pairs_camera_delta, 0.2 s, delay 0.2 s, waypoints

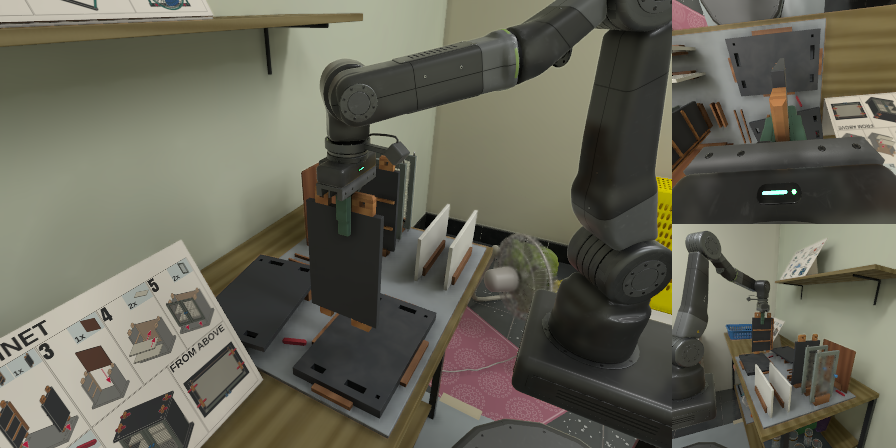R 20 2 678, 2 88 48, -52 42 -74, 12. Base. Camera 614, -2 -88 -48

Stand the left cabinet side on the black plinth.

position x=-12 y=+52 z=-74 rotation rx=-0.2 ry=-0.6 rz=-0.2 grip=-12 | base forward=-1 left=+0 turn_left=+0.0
